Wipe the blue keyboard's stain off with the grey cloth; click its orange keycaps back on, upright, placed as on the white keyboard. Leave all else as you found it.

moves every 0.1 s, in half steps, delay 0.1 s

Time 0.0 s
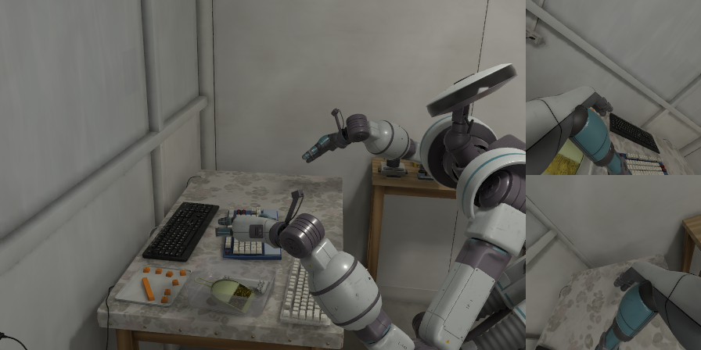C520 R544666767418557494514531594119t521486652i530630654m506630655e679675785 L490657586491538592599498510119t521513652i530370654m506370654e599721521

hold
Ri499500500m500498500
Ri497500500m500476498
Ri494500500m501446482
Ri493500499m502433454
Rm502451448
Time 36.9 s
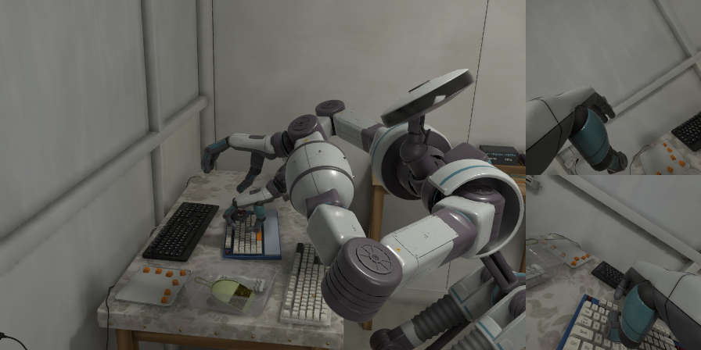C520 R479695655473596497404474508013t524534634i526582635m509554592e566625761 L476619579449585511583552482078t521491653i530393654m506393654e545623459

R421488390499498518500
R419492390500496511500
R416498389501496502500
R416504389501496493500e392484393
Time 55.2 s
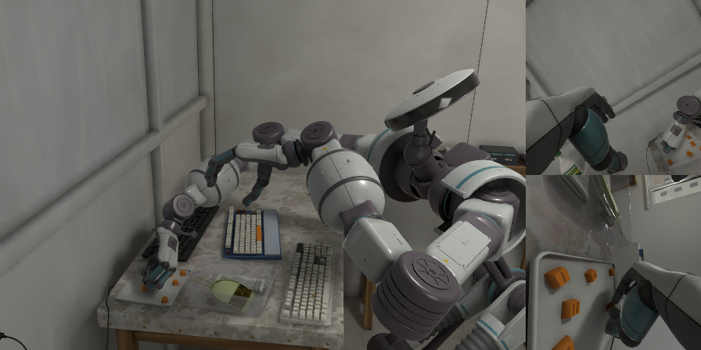C520 R414708591434569470541500409002t524541633i527571636m508556579e506635711 L481619556448585504585552493078t521491653i530393654m506393654e566623447

R498504501
hold
hold
R500502500
hold
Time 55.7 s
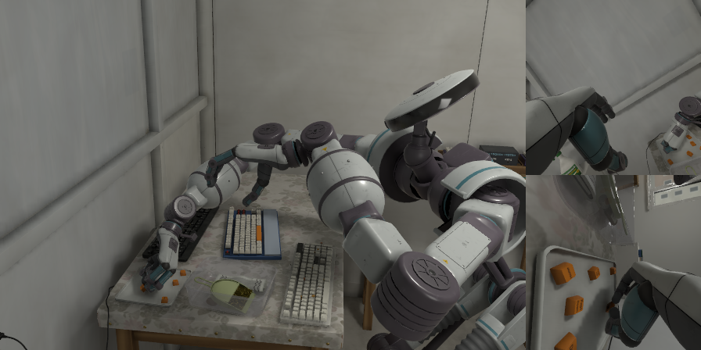C520 R413709591432567469541500409002t524541633i527571636m508556579e507636712 L481619556448585504585552493078t521491653i530393654m506393654e566623447

hold
Rt500502499i500498499
Rt500501500i500499500
Rt500499500i500501500
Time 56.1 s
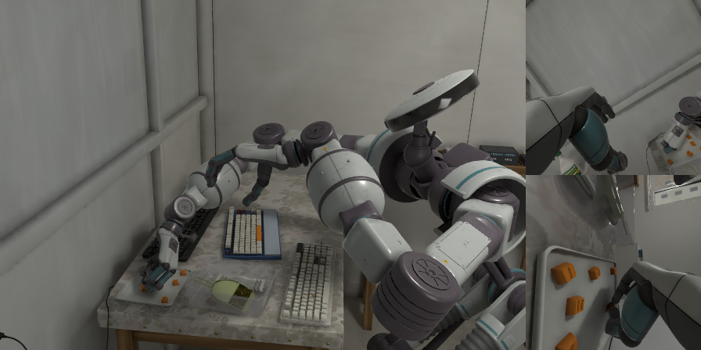C520 R413709591432567469541500409002t524541633i527571636m508556579e507636712 L481619556448585504585552493078t521491653i530393654m506393654e566623447

hold
Rt500498500i500502500
Rt500496500i499506500m500499505
Rt500494500i499509500m500498509
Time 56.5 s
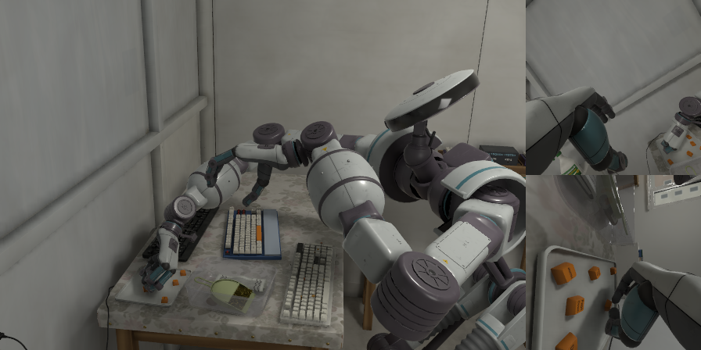C520 R413709591432567469541500409004t524540633i527572636m508556579e507636712 L481619556448585504585552493078t521491653i530393654m506393654e566623447

Rt500493501i499509500m500498509
Rt500496500m500500507
Rt500499500m500501505
Rm500501504
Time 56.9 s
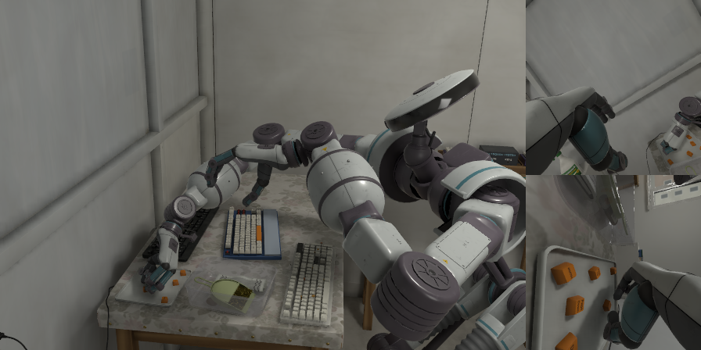C520 R413709591432567469541500409014t524533634i526582636m508554589e507636712 L481619556448585504585552493078t521491653i530393654m506393654e566623447

hold
hold
hold
R500492500501502497500
R500476500502504495500
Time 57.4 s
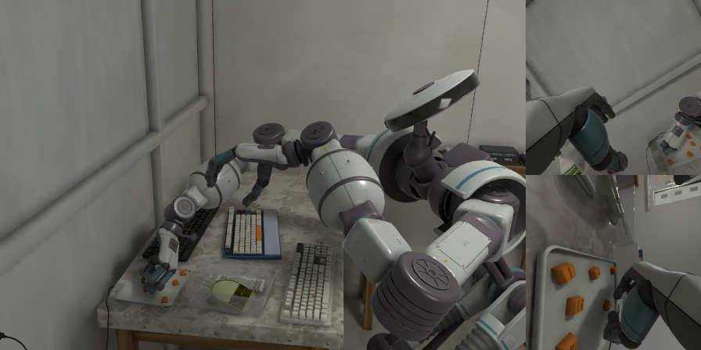C520 R413709591432567469541500409015t524534634i526582636m508555593e507636712 L481619556448585504585552493078t521491653i530393654m506393654e566623447

R499470498506512489500
R501480497513524478500e480416467
R500490494516534470500
R500496494521540466500
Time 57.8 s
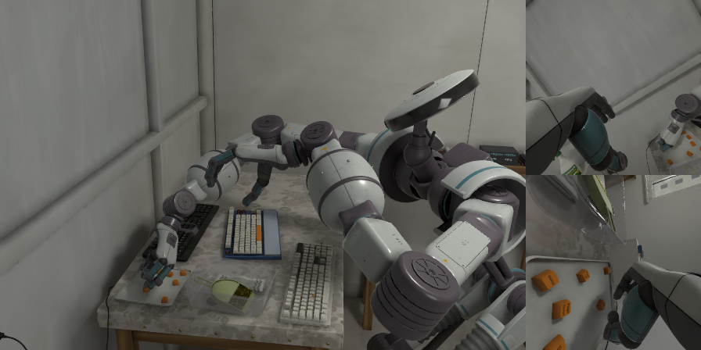C520 R413705591435573478533501406015t524534634i526582636m508555593e505626709 L481619556448585504585552493078t521491653i530393654m506393654e566623447

R496496495524544462500
R495494498525548460500e474396398
R495496498522550459500e478448418
R496500500508554467500e486486456
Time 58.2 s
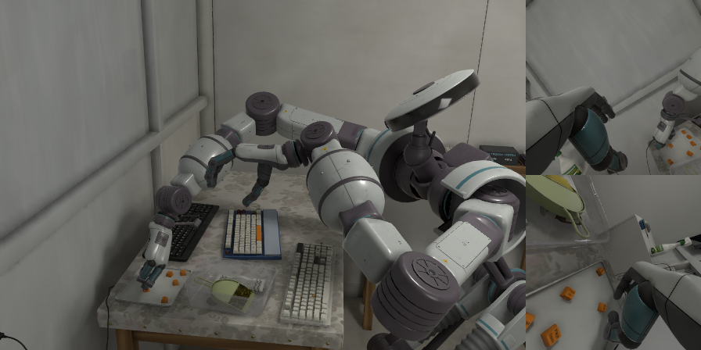C520 R414705591453588505506509401015t524534634i526582636m508555593e499604692 L481619556448585504585552493078t521491653i530393654m506393654e566623447

R494504502495558476500e495512493
R495506504485560484500e500526517
R497504503482560488500e503526523
R499506503481562490500e503524523 Le500500500
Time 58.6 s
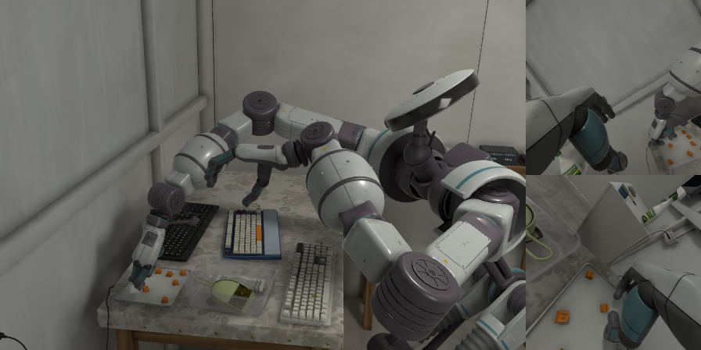C520 R413705592476595518470511405015t524534634i526582636m508555593e497604688 L481619556448585504585552493078t521491653i530393654m506393654e566623447

R497506503479562491500
R498506505478562489500e504500509
R498506505478562489500
R498506505481560490500e500506504 Le498504501
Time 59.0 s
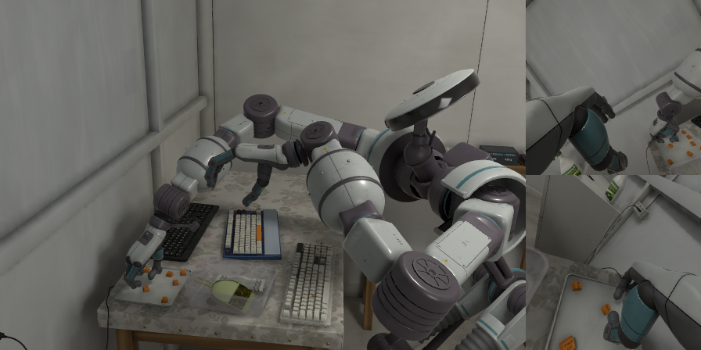C520 R413707593490599512434502425015t524534634i526582636m508555593e498607691 L481619556448585504585552493078t521491653i530393654m506393654e566623447

R495504504484554492500
R499506503486542493500
R501506502491530495500
hold
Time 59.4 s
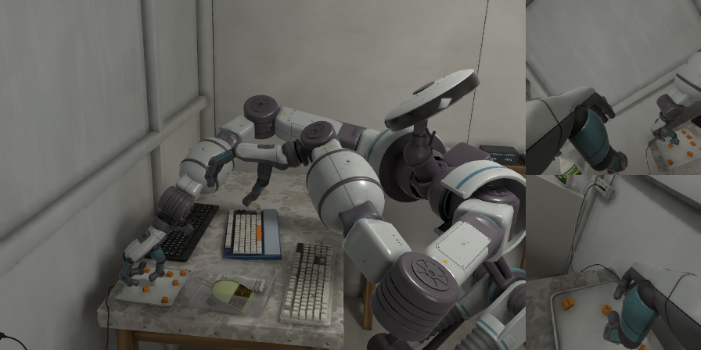C520 R413708593499600502411500454015t524534634i526582636m508555593e498608691 L481619556448585504585553493078t521491653i530393654m506393654e565624447

hold
R500500500500500500500
hold
hold
R500504500500514500500
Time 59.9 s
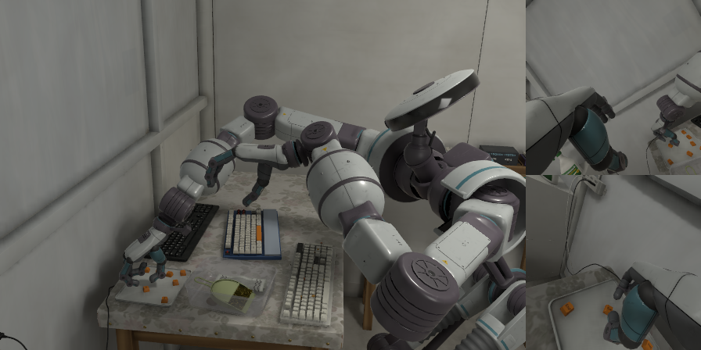C520 R414708593500600500408500460015t524534634i526582636m508555593e498608691 L481619556448585504585552493078t521491653i530393654m506393654e565624447

R501508497500524500500
R501508497500520500500
hold
hold
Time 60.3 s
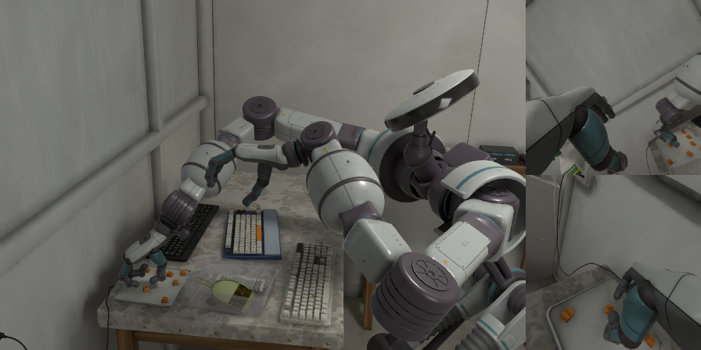C520 R414709593500600500404500471015t524534634i526582636m508555593e497608690 L481619556448585504585552493078t521491653i530393654m506393654e565624447

hold
hold
R502508499t500502500i500498500
R504516498500502500500t500505500i500494500
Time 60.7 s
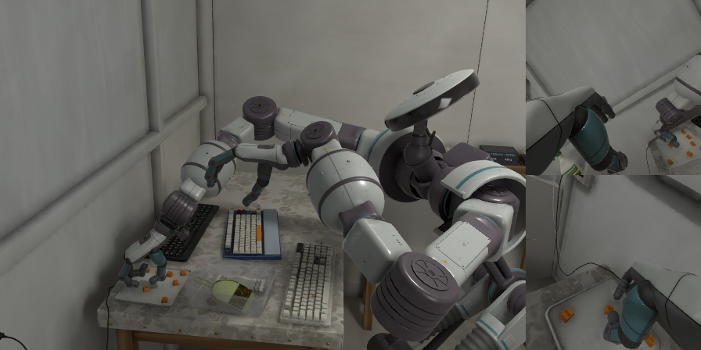C520 R414709593500600500404500471015t524534634i526582636m508555593e497608690 L481619556448585504585552493078t521491653i530393654m506393654e565624447

R504516498
Ri500494500
Rt500502500i501494500
Ri501494500
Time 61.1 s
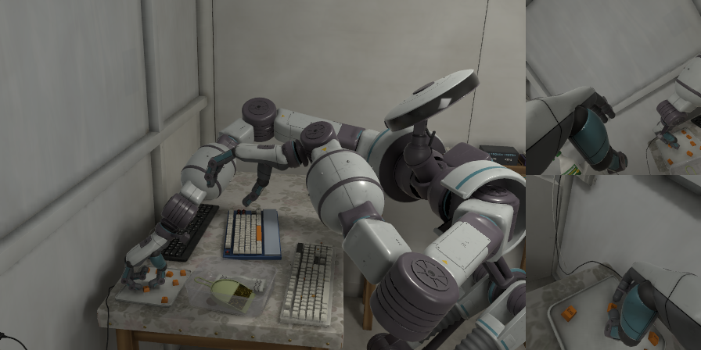C520 R414712593500600500404500472006t524538634i526576636m508555593e497609689 L481619556448585504585552493078t521491653i530393654m506393654e565624447

Rt500502500i501494500
Rt500504500i501494500
Rt500504500i500494500
Rt500501499i500499499
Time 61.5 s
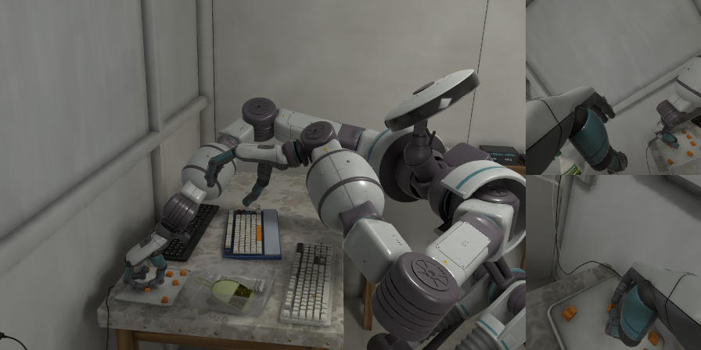C520 R414711593500600500404500472001t524540634i527569637m508555593e497609689 L481619556448585504585552493078t521491653i530393654m506393654e565624447

Rt501503498i501497497m500500499
Rt501505497i501495496m500499496
Ri501495497
Rm500500496
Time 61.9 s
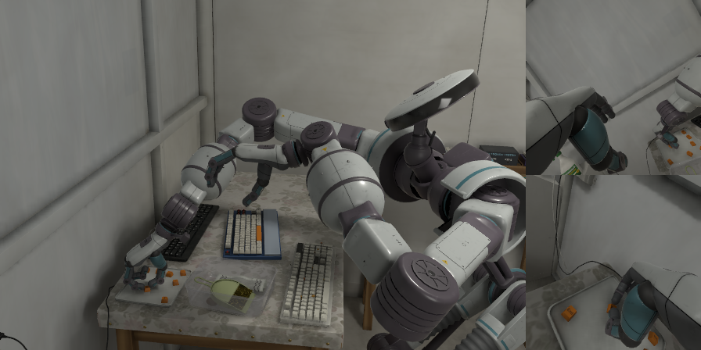C520 R414712593500600500404500472001t524540634i527569636m509554590e497609689 L481619556448585504585552493078t521491653i530393654m506393654e565624447

Rm500500496
R502486504501500502500m500500496
R507462508500502504500
R523436521497504514500m500500496
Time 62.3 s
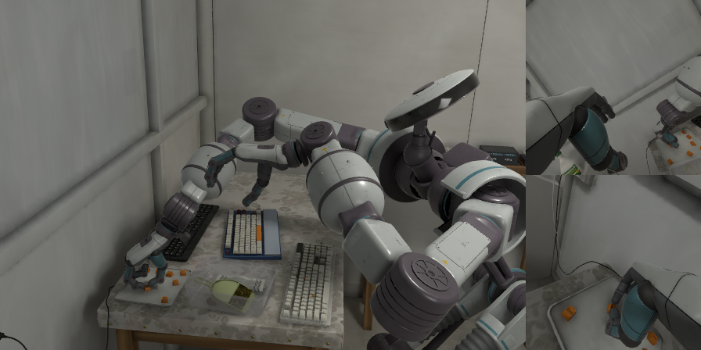C520 R414710593499600500404500472001t524540634i527569636m509554585e497609689 L481619556448585504585552493078t521491653i530393654m506393654e565624447

R550420542495508526500e544484588
R576424566493512535500m500500496
R591438582490516539500
R600458587489518537500m500501497
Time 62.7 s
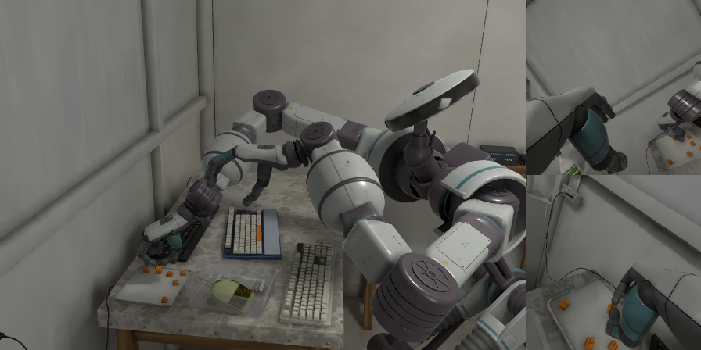C520 R424695603481598497404480479001t524540634i527569636m509554581e505606705 L481619556448585505585553493078t521491653i530393654m506393654e565624447

R601472589490518528500
R601484590491518515500
R600492593493518499500e588532596
R599504594497518482500e585526582 Le500496500
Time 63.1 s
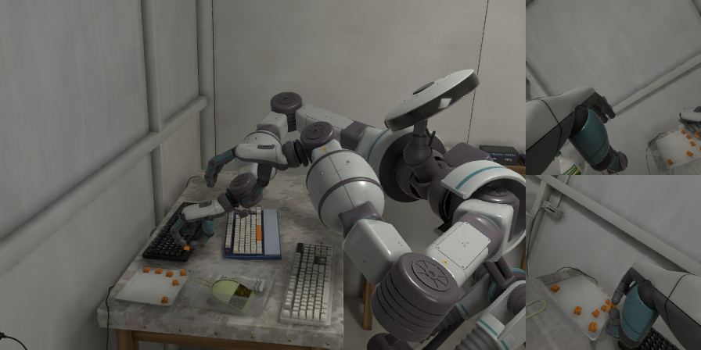C520 R444689620464593493407463492002t524540634i527569636m509555579e521612728 L481619556448585505585553493078t521491653i530393654m506393654e565624447

R594516594502520467500e581520573
R585526586504518457500
R579550578506516452500
R558554558505512459500
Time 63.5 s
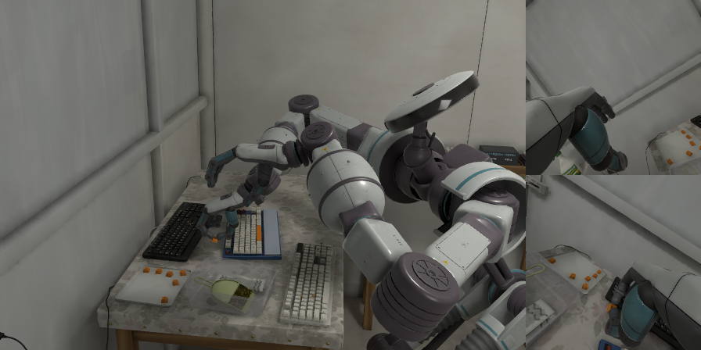C520 R463694638484599497401484504002t524540634i527569636m509555579e538617743 L481619556448585504585553493078t521491653i530393654m506393654e565624447

R535556538504508472500
R516542519505504485500
hold
hold
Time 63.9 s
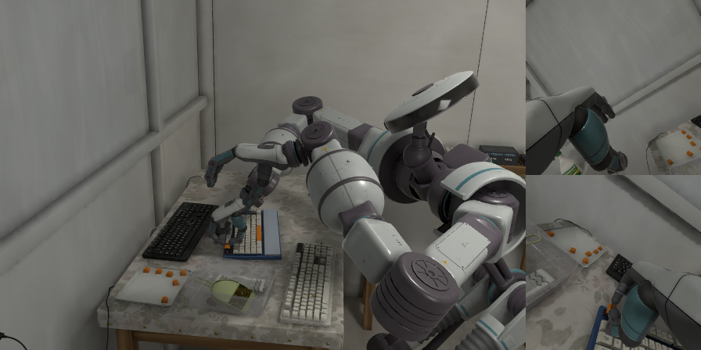C520 R470703645500600500400500509002t524540634i527569636m509555579e542619747 L481619556448585504585552493078t521491653i530393654m506393654e565624447

R500500500
hold
R500502500
R497506499
R497512497
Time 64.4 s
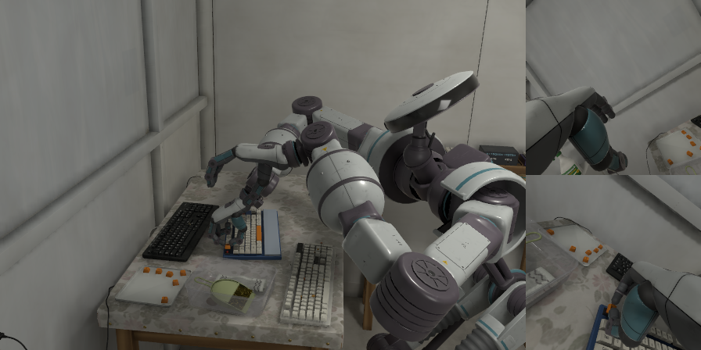C520 R470703645500600500400500509002t524540634i527569636m509555579e541619746 L481619556448585504585552493078t521491653i530393654m506393654e565624447

R497514499500502500500
R500512500
R500510500
R500508500
